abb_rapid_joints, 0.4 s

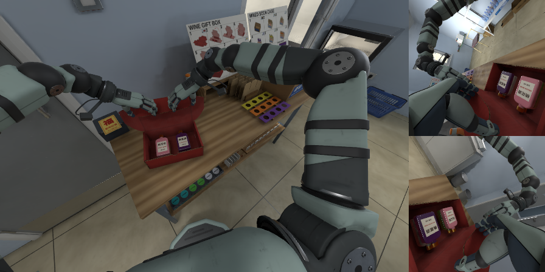R joints 131 25 45 80 8 -53 -103, 558 -61 1015, 25 16 -95, -24 97 10, 71, tips 13 -2 105, 18 81 105, 3 83 106, -10 81 102. L joints 127 32 56 80 27 -52 -117, 556 91 1015, 26 -15 -95, 23 97 -9, 70, tips 13 2 105, 18 -81 105, 3 -81 105, -10 -81 102. Torso joints 640. Base. Camera 127 -21 1366, 59 -17 -79, -28 -96 0
T_ROB_R: MoveAbsJ [130.6,25.4,45.1,79.9,7.6,-52.8,-103.4], vmax, fine, tool0;
T_ROB_R: g_MoveTo 71.3;
T_ROB_R: Set_thumb [12.8,-2.1,104.6];
T_ROB_R: Set_index [17.8,80.6,104.9];
T_ROB_R: Set_middle [3.1,82.9,105.6];
T_ROB_R: Set_ring [-10.3,81.1,101.9];
T_ROB_L: MoveAbsJ [127.3,31.8,55.8,80.5,26.8,-52.0,-116.9], vmax, fine, tool0;
T_ROB_L: g_MoveTo 70.5;
T_ROB_L: Set_thumb [12.8,2.5,104.5];
T_ROB_L: Set_index [17.7,-80.5,105.1];
T_ROB_L: Set_middle [3.2,-80.7,105.0];
T_ROB_L: Set_ring [-10.3,-80.6,101.9];
Set_torso [639.7];
Set_base [0.0,0.0,0.0];

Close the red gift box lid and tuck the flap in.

T_ROB_R: MoveAbsJ [125.8,12.2,37.3,52.1,3.2,-80.7,-115.5], vmax, fine, tool0;
T_ROB_R: g_MoveTo 69.9;
T_ROB_R: Set_thumb [12.6,-2.1,104.6];
T_ROB_R: Set_index [17.7,80.7,104.9];
T_ROB_R: Set_middle [3.1,80.2,105.6];
T_ROB_R: Set_ring [-10.2,81.3,101.9];
T_ROB_L: MoveAbsJ [126.9,14.2,39.4,52.3,22.2,-81.7,-133.2], vmax, fine, tool0;
T_ROB_L: g_MoveTo 69.9;
T_ROB_L: Set_thumb [12.6,1.7,104.7];
T_ROB_L: Set_index [17.3,-80.2,105.2];
T_ROB_L: Set_middle [3.9,-79.6,105.0];
T_ROB_L: Set_ring [-10.3,-80.5,101.9];
Set_base [0.0,-0.1,0.0];
